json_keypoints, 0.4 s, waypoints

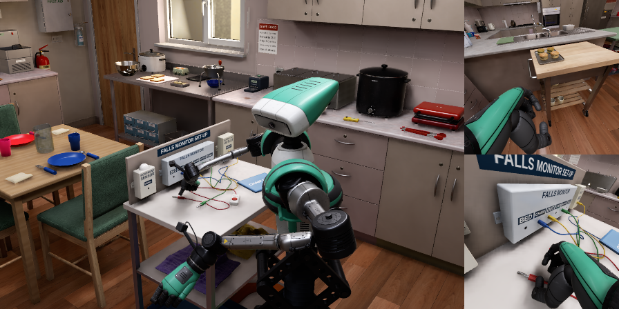R 491 -489 32, 40 -11 -91, -24 -97 1, 13, tips 17 28 107, 18 67 108, 6 44 74, -10 40 66, -21 39 59. L 418 436 165, 44 -26 -86, -50 -86 0, 13, tips 17 -27 107, 17 -67 108, 7 -44 74, -10 -41 66, -21 -39 60. Base. Camera 193 1443 998, 3 -93 -37, -100 -3 1
{"right": {"points": [443.6, -476.1, 141.7, 495.3, -473.3, 32.2, 487.3, -505.1, 32.5], "thumb": [17.2, 27.5, 106.6], "index": [17.7, 66.9, 107.5], "middle": [6.5, 43.7, 74.0], "ring": [-9.7, 40.0, 66.0], "little": [-21.2, 38.8, 59.2]}, "left": {"points": [365.4, 466.6, 268.1, 409.9, 421.4, 164.9, 426.7, 450.2, 164.9], "thumb": [16.9, -27.0, 106.6], "index": [17.3, -66.8, 107.8], "middle": [6.5, -44.0, 74.1], "ring": [-10.0, -40.6, 65.7], "little": [-21.4, -39.1, 59.6]}, "base": [0.0, 0.0, 0.000]}

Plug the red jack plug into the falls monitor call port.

{"right": {"points": [445.9, -468.2, 127.6, 497.5, -463.9, 18.1, 490.3, -495.9, 18.4], "thumb": [17.2, 27.5, 106.9], "index": [18.5, 67.1, 107.9], "middle": [6.5, 43.4, 74.1], "ring": [-9.8, 40.3, 65.4], "little": [-21.3, 38.8, 58.9]}, "left": {"points": [365.3, 466.8, 268.0, 409.9, 421.8, 164.9, 426.5, 450.2, 164.8], "thumb": [16.9, -27.1, 106.6], "index": [17.9, -66.5, 107.7], "middle": [6.5, -43.8, 73.7], "ring": [-10.1, -40.7, 65.4], "little": [-21.2, -39.2, 59.7]}, "base": [-0.1, 0.1, 0.000]}
